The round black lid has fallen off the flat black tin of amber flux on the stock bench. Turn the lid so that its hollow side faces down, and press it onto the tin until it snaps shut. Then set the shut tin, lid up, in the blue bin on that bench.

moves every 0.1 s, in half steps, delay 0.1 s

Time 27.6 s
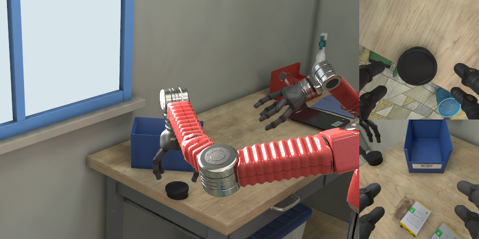C522 R577673699421562499498499600099t518442647i518558647m482558647r482442647e678681742 L509705648509600503598492481090t518553647i518447647m482447646r482553647e533661571

L502540500
L502532500
L502520500
hold
hold
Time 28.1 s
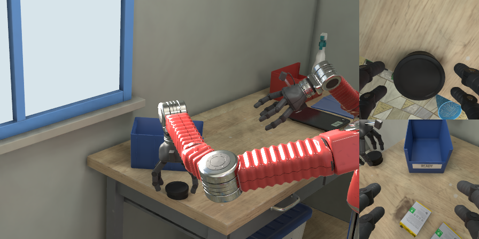C522 R577674699421562499498499600099t518442647i518558647m482558647r482442647e678681742 L509714648510599503598491481090t518553647i518447647m482447646r482553647e534665571

hold
Lt500495500i500503500m500504500r500497500
Lt500492500i500506500m500507500r500493500
Lt500489500i500509500m500510500r500490500
Lt500491500i500511500m500511500r500489500
Li500512500m500512500r500489500
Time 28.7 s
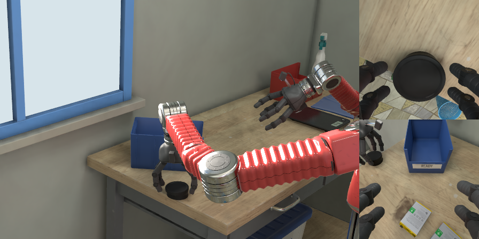C522 R577674699421562499498499600099t518442647i518558647m482558647r482442647e678681742 L509715648510599503598491481077t518545647i518452647m482453646r482547647e534665571

Lt500496500i500512500m500511500r500489500
Lt500497500i500505500m500505500r500495500
Lt500495499i500507499m500507499r500493499
Lt500480496i500527493m500527493r500472493
Lt500467490i500544483m500544483r500455483
L501492498t500463488i500550479m500549479r500450479
